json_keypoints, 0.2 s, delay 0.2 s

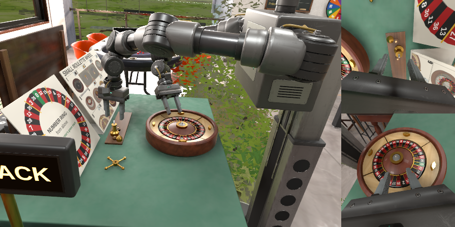R 381 -94 93, -37 65 -67, 87 49 0, 44. L 621 2 101, 0 0 -100, 96 -26 0, 54. Base. Camera 387 861 557, 1 -89 -45, -100 -4 6
{"right": {"points": [424.9, -172.1, 173.3, 353.3, -110.2, 92.9, 408.7, -78.7, 93.1]}, "left": {"points": [620.5, 2.3, 220.6, 656.3, -7.7, 100.7, 585.0, 11.7, 100.6]}, "base": [0.0, 0.0, 0.000]}

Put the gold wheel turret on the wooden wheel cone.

{"right": {"points": [424.4, -171.2, 172.6, 370.4, -99.6, 92.1, 391.0, -87.8, 92.2]}, "left": {"points": [622.0, 2.7, 211.6, 657.9, -7.3, 91.7, 586.6, 12.1, 91.5]}}
